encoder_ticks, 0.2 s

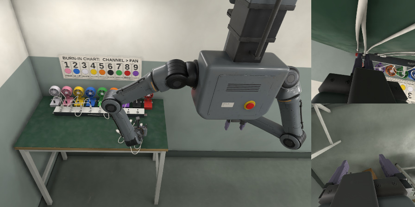R joints -25 26 -33 127 70 -97 -30, 219 -235 126, 0 0 -100, 0 -100 0, 94. L joints 13 61 -104 88 57 -11 -114, 305 374 36, 82 -16 -55, 19 98 0, 11. Torso joints 598. Base. Camera -762 420 1133, 77 -9 -63, -7 -100 7
1768,2343,1674,3492,2850,949,1709,94,2200,2747,864,3052,2699,1926,753,11,598,0,0,2048

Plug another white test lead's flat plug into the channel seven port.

1768,2343,1675,3492,2850,949,1709,94,2199,2733,864,3028,2693,1940,757,0,598,0,0,2048
